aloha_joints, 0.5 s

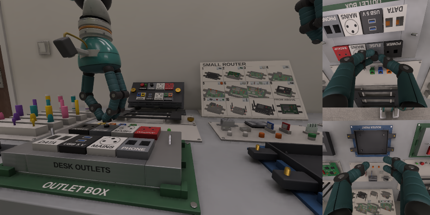R joints 127 85 -65 117 118 -104 -24, 414 -231 216, 0 0 -100, 0 100 0, 30, tips 0 -24 146, 12 23 147, -12 23 147. L joints 151 70 -120 119 -66 63 143, 447 161 76, -1 -5 -100, 20 98 -5, 8, tips 0 12 145, 12 -12 146, -12 -14 146. Torso joints 358. Base. Camera 184 10 133, 98 11 -16, 11 -99 0
[2.639, 1.228, -2.088, 2.072, -1.144, 1.107, 2.497, 0.07, 0.000, 0.012, 0.145, 0.012, -0.012, 0.146, -0.012, -0.014, 0.146, 2.222, 1.487, -1.127, 2.045, 2.054, -1.822, -0.418, 0.24, 0.000, -0.024, 0.146, 0.012, 0.023, 0.147, -0.012, 0.023, 0.147, 0.358, 0.000, 0.000, 0.000]

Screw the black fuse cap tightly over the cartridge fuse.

[2.627, 1.182, -2.083, 2.074, -1.181, 1.135, 2.970, 0.00, 0.000, 0.005, 0.142, 0.012, -0.005, 0.143, -0.012, -0.008, 0.144, 2.224, 1.487, -1.126, 2.043, 2.055, -1.824, -0.418, 0.24, 0.000, -0.024, 0.146, 0.012, 0.023, 0.147, -0.012, 0.023, 0.147, 0.357, 0.000, 0.000, 0.000]
